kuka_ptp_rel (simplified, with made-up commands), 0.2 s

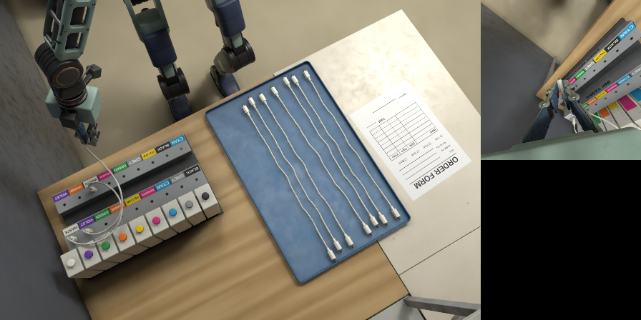R joints 27 41 -27 110 38 25 -46, 368 -402 164, 12 -19 -98, 57 81 -9, 12. Torso joints 391. Base. Camera 827 -225 1160, -23 12 -96, 45 89 0

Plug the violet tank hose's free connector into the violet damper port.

PTP_REL {A1 13.87, A2 -1.30, A3 12.53, A4 1.45, A5 5.89, A6 -7.23, A7 -16.50}
GRIP(0.4)
